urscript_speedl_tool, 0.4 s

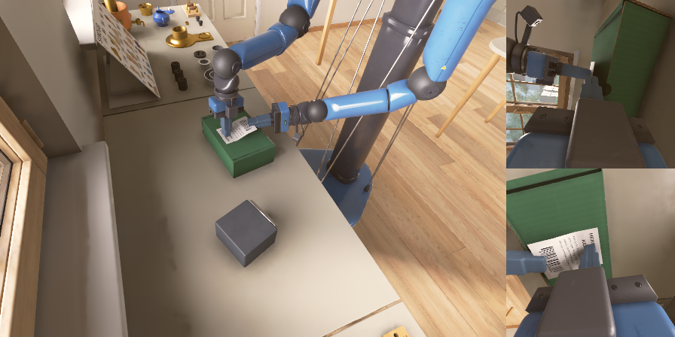R -56 620 676, -2 99 -11, -86 -7 -50, 0. L 25 617 717, -97 13 -18, 12 99 7, 0. Base. Camera 710, 4 76 64, 100 -5 0

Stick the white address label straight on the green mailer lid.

speedl(in_tool([0.000, 0.000, 0.003, 0.01, 0.01, 0.00]), a=5) # right
rq_move(255) # right
speedl(in_tool([0.001, 0.000, 0.000, 0.00, 0.00, 0.00]), a=5) # left
rq_move(254) # left
set_base([0.000, 0.000, 0.000])
